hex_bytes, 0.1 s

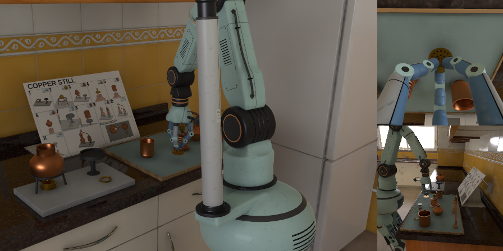R -19 555 1467, 0 100 2, -97 0 -25, 8, tips 0 -10 147, 11 6 147, -12 6 147. Base. Camera 630, 1 31 95, 100 -3 0

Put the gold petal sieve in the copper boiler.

85A9077A080080D801FFF8008117F17EA7F97EB8197FA7ED800800800
